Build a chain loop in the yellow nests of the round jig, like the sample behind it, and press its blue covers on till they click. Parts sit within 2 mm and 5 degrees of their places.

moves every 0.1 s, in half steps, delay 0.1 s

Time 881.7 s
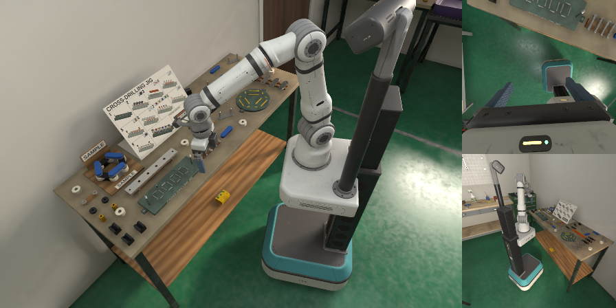C548 R462709431500600500524500597110e544618461

hold
B504500495
B513500483
B524499466
R493502505 B533499450
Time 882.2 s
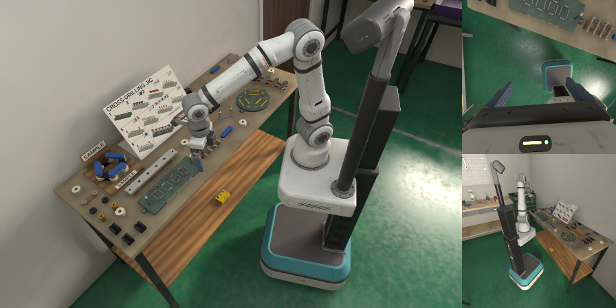C548 R456708435500600500526500597110e539618464

B538499438
B538498432
B534498435
B524498446
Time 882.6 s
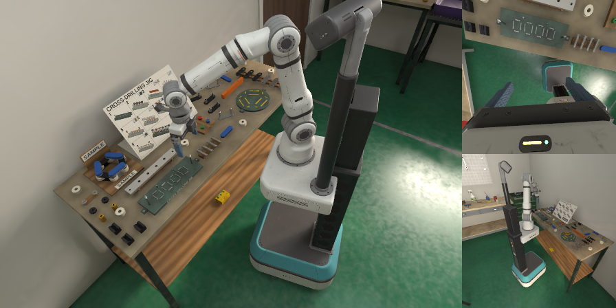C548 R438709455500600499538500592110e524618473

B511496466
hold
R507498495
hold
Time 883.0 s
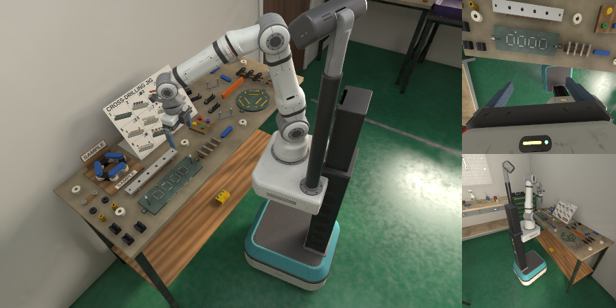C548 R435708461500600499543500590110e521618475

hold
hold
hold
hold
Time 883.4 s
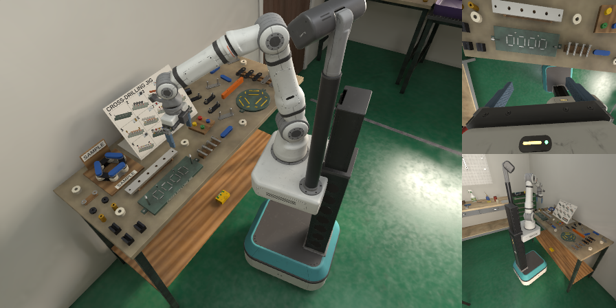C548 R435709462500600499543500590110e521618475

hold
R509514527500506500478 B500500500
R519528556500510500500
R527540582500516500500
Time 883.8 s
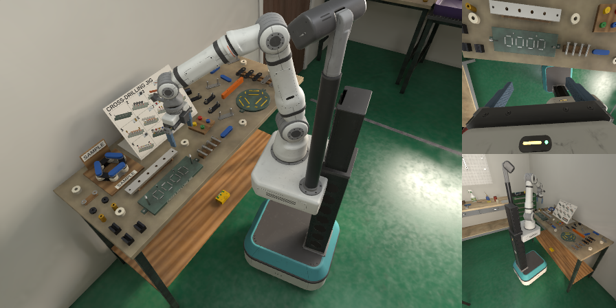C548 R436712467500600499546500589107e522618476

R528546592500518500500
R533548596500518500500
R532548598500518500500
R532548598502520501500
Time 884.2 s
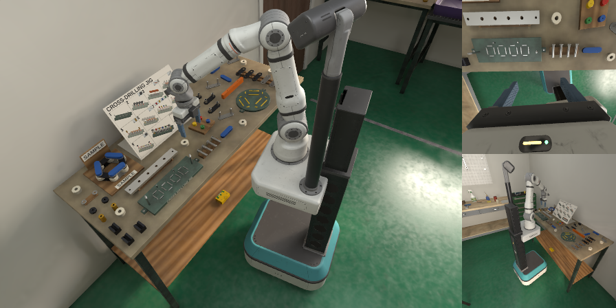C548 R442721487500600499557501582088e523617480

R532550598503520499500
R532550598503518499500
R532550598501518498500
R532548598502518501500
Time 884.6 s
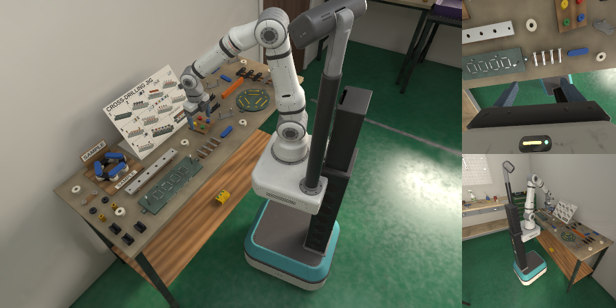C548 R450733509500600499569501572088e521618485

R530548597502520501500
R530550597502520501500
R532550598501518498500
R532550598503518499500
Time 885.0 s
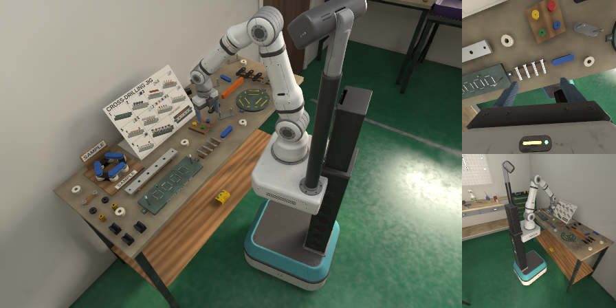C548 R455742527500600499577501563088e515621494

R529548599503520499500
R530548597502520501500
R531550600500518500500
R531550600500518500500
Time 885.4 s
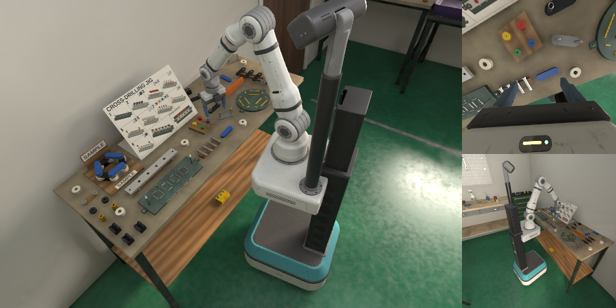C548 R462752547500600499585501552088e510625506

R530548597503518499500
R527544591503518499500
R526540579502516501500
R517530560502512501500
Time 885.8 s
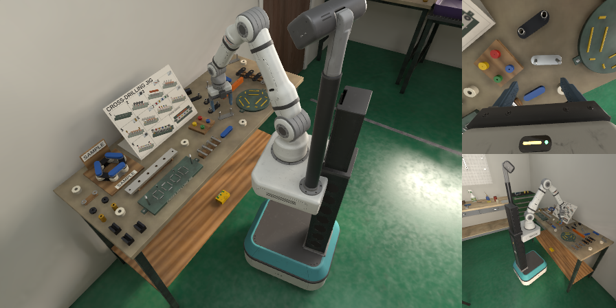C548 R468762565500600499591500541088e507632520

R511520537
R505510516501504498500
R502508505
R500506500
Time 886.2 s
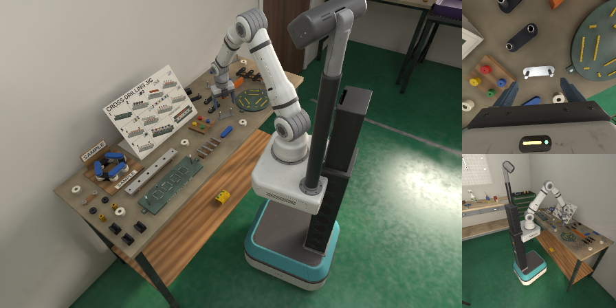C548 R469765571500600500593500537088e506635524

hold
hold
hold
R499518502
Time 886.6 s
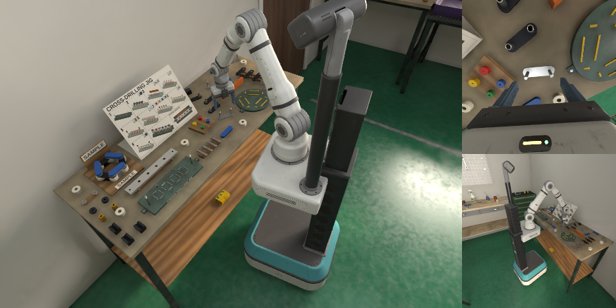C548 R469765570500600500593500537088e506635524

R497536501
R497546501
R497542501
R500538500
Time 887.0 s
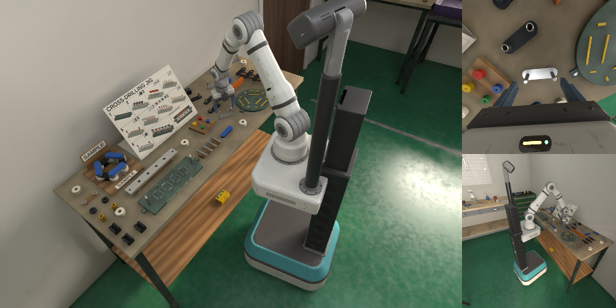C548 R469773571500600500593500537088e503639529

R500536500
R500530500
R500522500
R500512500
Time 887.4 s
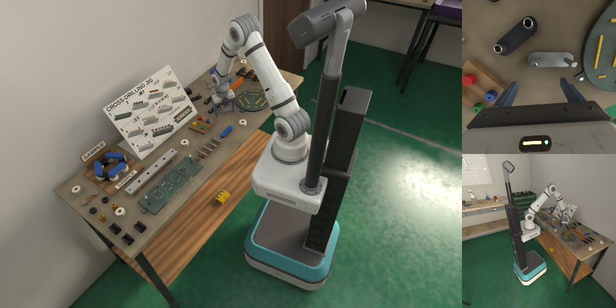C548 R469780571500600500593500537088e500643532

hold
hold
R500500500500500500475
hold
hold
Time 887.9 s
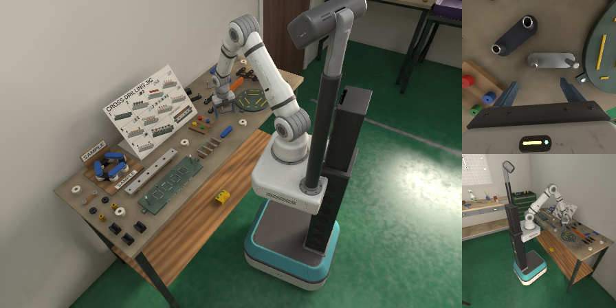C548 R469780571500600500593500537082e500643532

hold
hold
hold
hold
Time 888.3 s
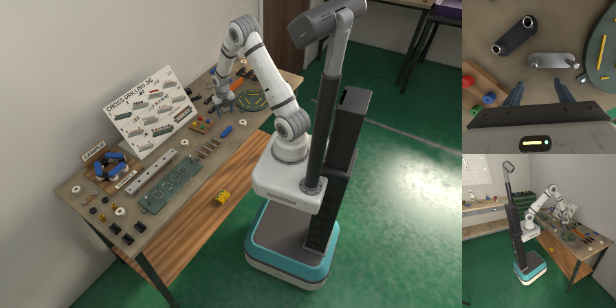C548 R469780571500600500593500537063e500643532

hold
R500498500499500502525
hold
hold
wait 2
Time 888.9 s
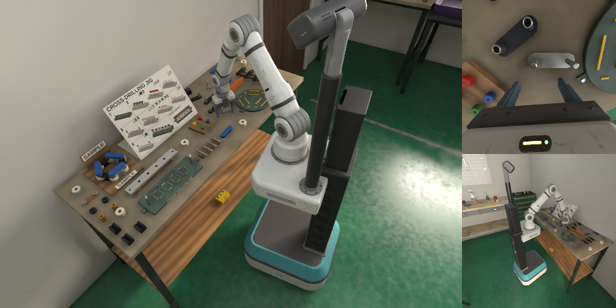C548 R469780571500600500593500537087e500643532

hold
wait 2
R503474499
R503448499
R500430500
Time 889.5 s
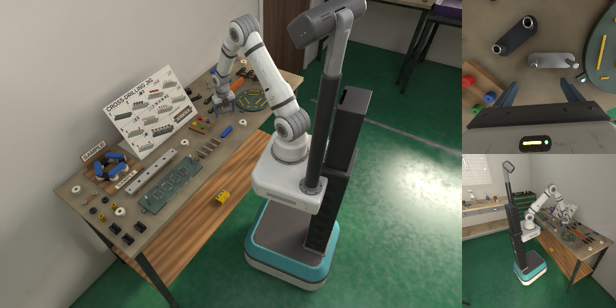C548 R469777571500600499593500537088e502640530

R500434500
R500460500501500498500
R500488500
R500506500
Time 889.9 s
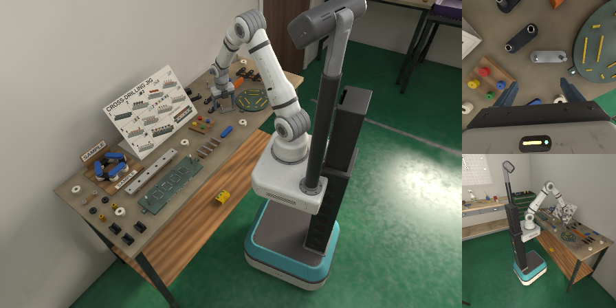C548 R469766571500600500593500537088e506635525

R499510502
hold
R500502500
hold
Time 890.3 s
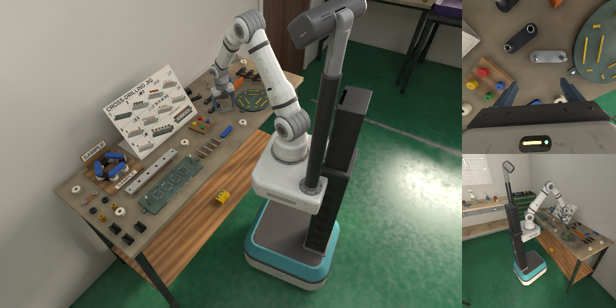C548 R469768571500600500593500537088e505636526

hold
R504488515500502500493
R506480532500506500500
R508488551500510500500
R510504556500510500500
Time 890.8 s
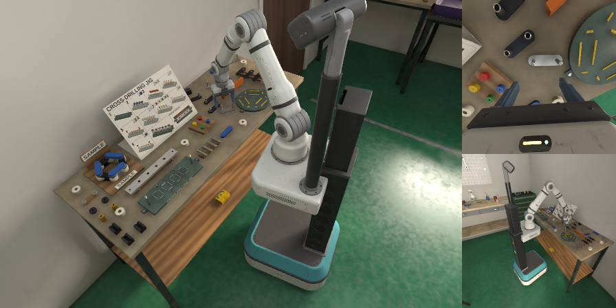C548 R470765577500600500594500534081e506637528

R508510546500508500500
R506508529500506500500
R503506513502504501500
R500508504
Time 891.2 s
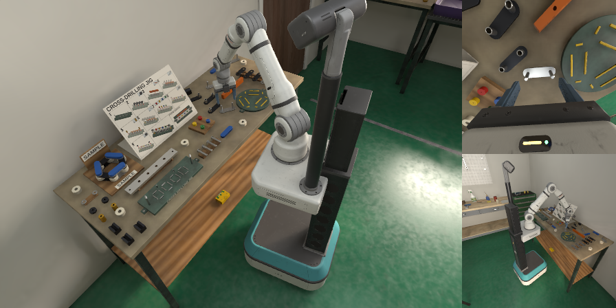C548 R471767584500600500596500530081e506640532

hold
R500502500
hold
hold
R501520498
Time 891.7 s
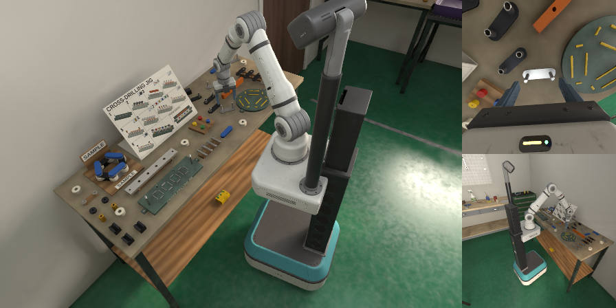C548 R471768584500600500596500529081e506640532

R501538498
R500548500
R500542500
R500536500
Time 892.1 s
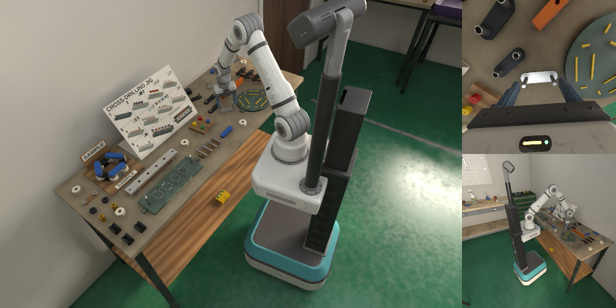C548 R471776584500600500596500529081e504644536

R501528498
R500516500
R500506500
hold
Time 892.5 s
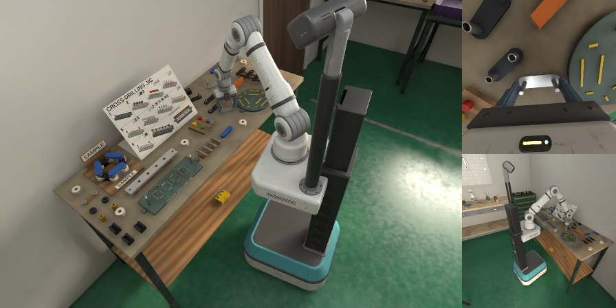C548 R471780584500600500596500529081e502646538

R500500500500500500482
hold
hold
hold
R500498500
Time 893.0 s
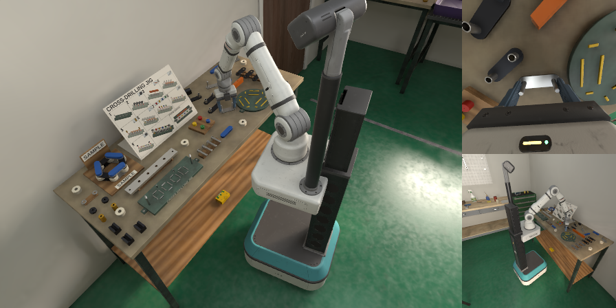C548 R471780584500600500596500529072e502647538

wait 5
R500498500
hold
hold
R500466500
R502432501
R514404503500496500500
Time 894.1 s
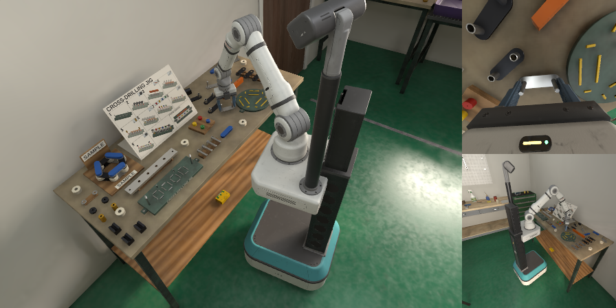C548 R471774584500600500596500529072e504643535

R531402504500490500500
R560426509500478500500
R587460514500466500500
R603488517498460499500
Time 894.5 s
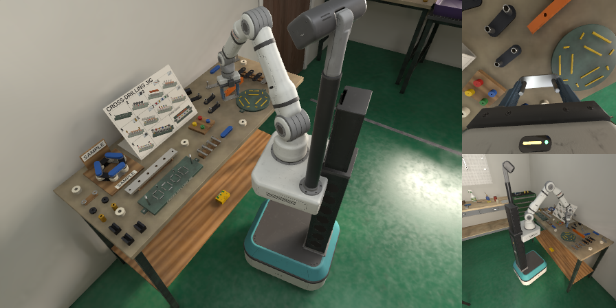C548 R482759585499600500590500543072e515634529

R604500520498460499500
R605506518501462498500
R606506516501462498500
R598504514501462498500
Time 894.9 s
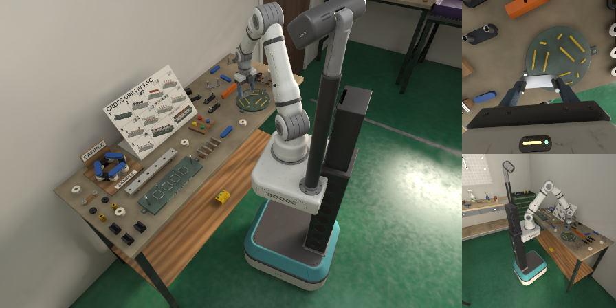C548 R507760590499600500572500569072e525632530

R587504514500466500500
R564502511500476500500
R541502507501486498500
R517504502501492498500
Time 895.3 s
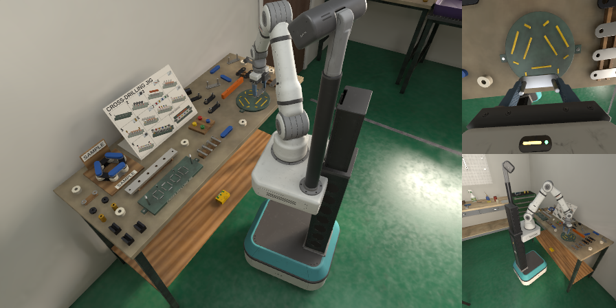C548 R518760592499600500561500579072e531632532

R504508500
hold
hold
hold
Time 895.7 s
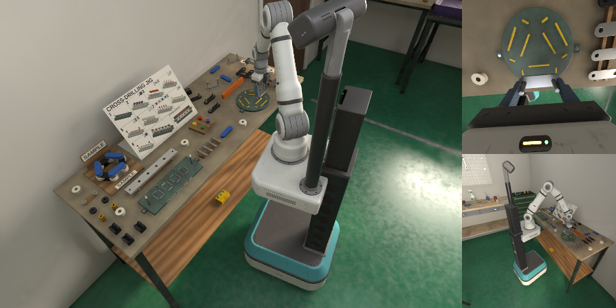C548 R518762592500600500560500580072e532632532

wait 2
R499522502
R499544502
R499560502
R501556503
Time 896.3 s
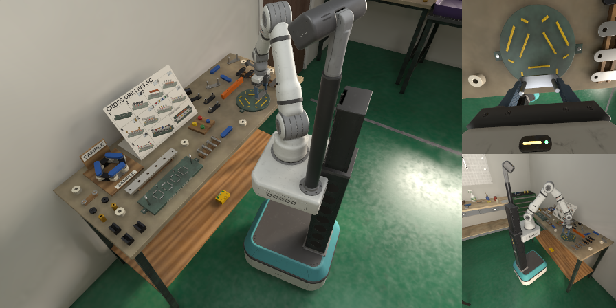C548 R518768592500600500560500580072e530636537

R502544501
R500530500
R500518500
R500512500
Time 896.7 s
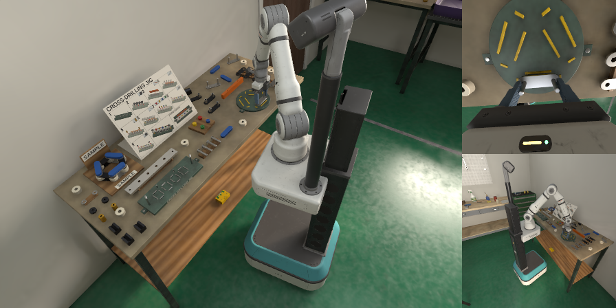C548 R518777592500600500560500580072e529640542

hold
hold
hold
R500500500499500502510
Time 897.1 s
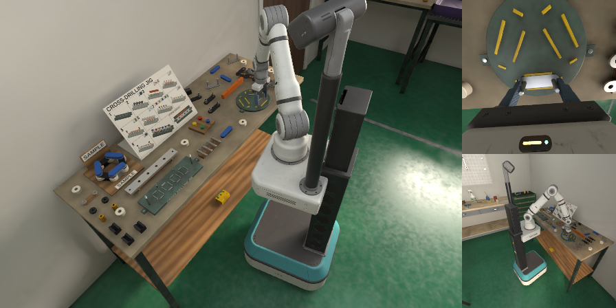C548 R519777592500600500560500580072e529640543

hold
hold
hold
hold
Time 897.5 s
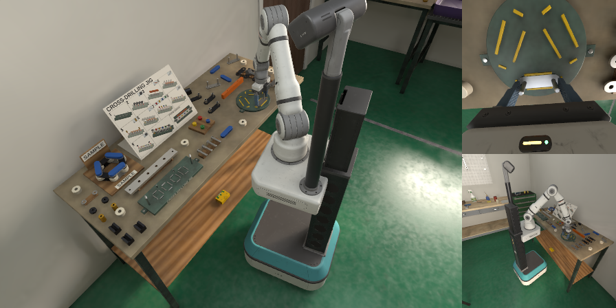C548 R519778592499600500560501580082e530641543

hold
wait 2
R501470498
R497442501500502500506
R477430515501506498500
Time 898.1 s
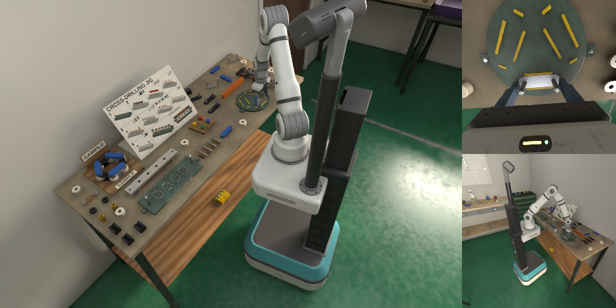C548 R518772592499600500561501579082e530637539

R454442531500510500500
R431466551500516500500
R420490559500520500500
R414504562500520500500
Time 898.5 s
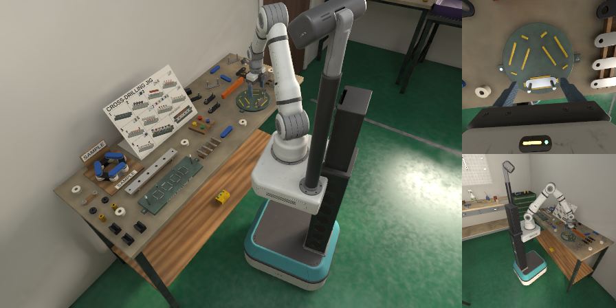C548 R508764599499600500567500574088e525638539

R412506561500520500500
R412504561500520500500
R412502561500522500500
R414504562499522502500
